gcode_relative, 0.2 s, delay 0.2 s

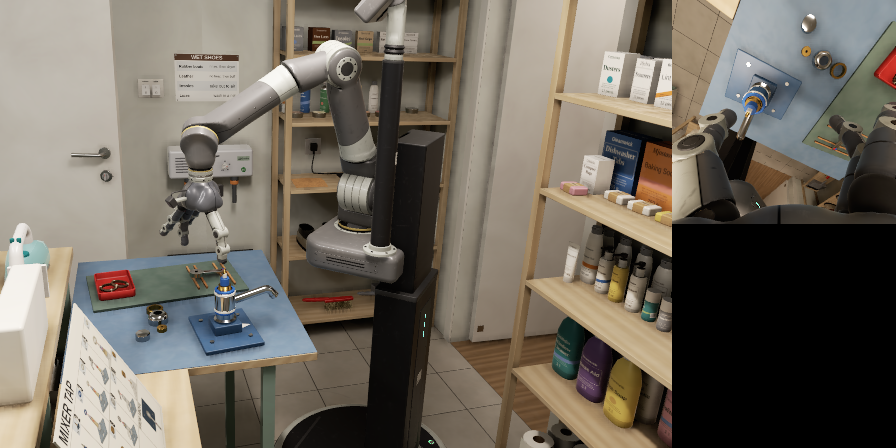R 333 397 231, 1 0 -100, 95 -31 1, 129, tips 0 -78 176, 30 124 158, 0 75 178, -30 125 157. Base. Camera -563 1661 834, 37 -87 -33, -91 -40 5

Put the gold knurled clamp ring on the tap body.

G91 G1 X41.2 Y-0.7 Z-22.6 A0.3 B-0.2 C15.3 S103.0
M100 (thumb) 0.0 4.6 0.3
M100 (middle) 0.0 -6.2 0.1
